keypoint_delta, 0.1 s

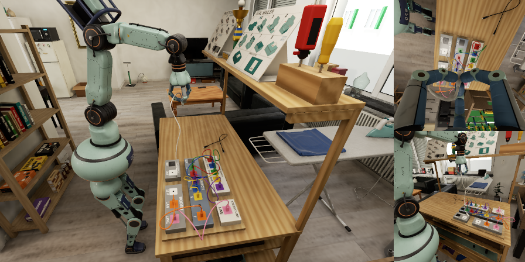R -68 320 833, 5 100 7, 98 -4 -17, 7, tips 0 -12 131, 9 5 131, -10 7 130. Base. Camera 1580, 0 50 87, 100 0 0

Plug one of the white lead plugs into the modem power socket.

R500464485507501496490502489t500507495i492496495m510493492 B500500500
